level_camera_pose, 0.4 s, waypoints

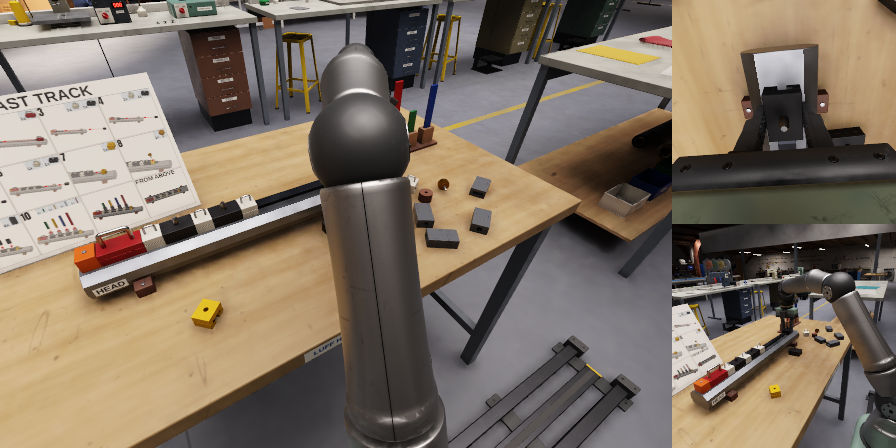R 35 402 653, -1 100 0, 51 0 -86, 38. Base. Head -30 41. Camera 1331, 0 66 76, 100 0 0
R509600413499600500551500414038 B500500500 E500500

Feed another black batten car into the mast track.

R496600406499600499551500414000
